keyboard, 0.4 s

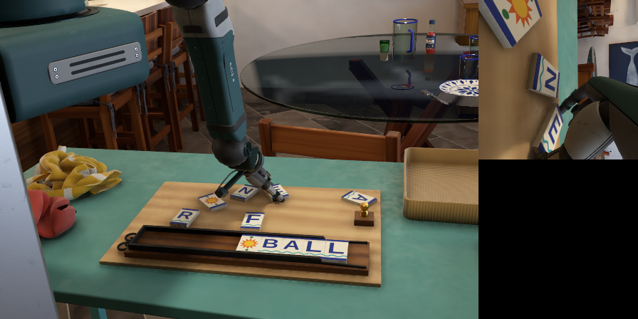R 41 569 1148, 60 79 15, -24 -1 97, 45, tips 13 6 124, 14 87 125, 7 44 68. Base. Camera 590, -3 39 92, 100 7 0

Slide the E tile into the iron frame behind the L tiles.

> r20 s3 q2 l2 x15
